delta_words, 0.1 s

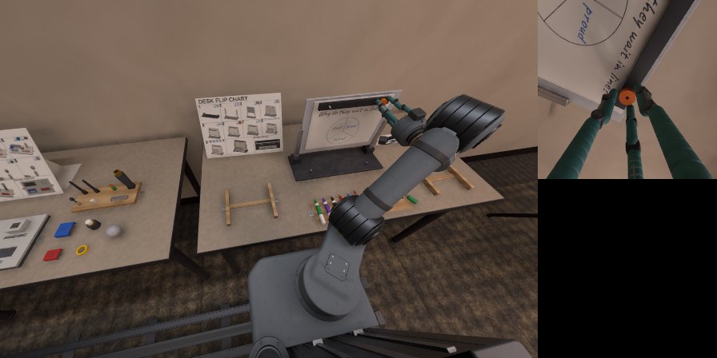R 458 401 684, -17 0 98, -93 -32 -16, 38. Base. Camera 734, 0 79 61, 100 0 0

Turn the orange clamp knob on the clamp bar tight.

R right 0 tipaway 2 tipright 10
